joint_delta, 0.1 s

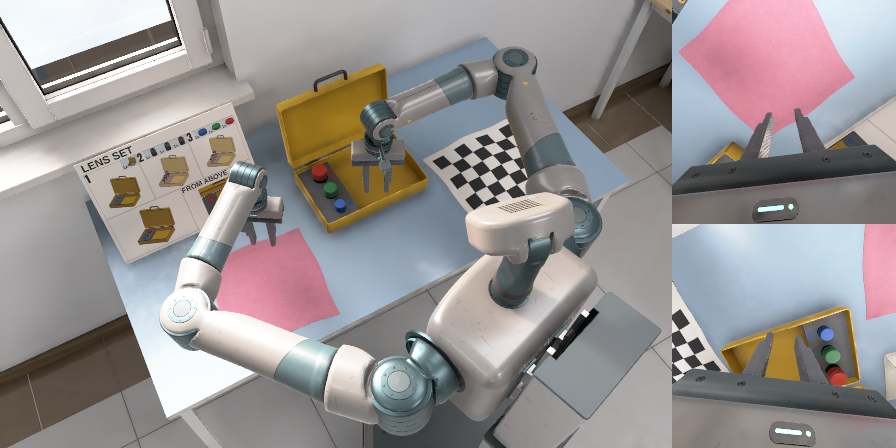R joints 93 42 -95 114 -90 86 -65, 548 -191 116, 0 -1 -100, 68 74 -1, 40. L joints 82 28 -84 92 83 -93 15, 645 121 90, 0 0 -100, 75 66 0, 40. Torso joints 651. Base. Camera -102 516 1432, 41 -35 -84, -69 -73 -3

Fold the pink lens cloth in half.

R493428505485499500708500 L505551496534510503328500 T499 B500500500
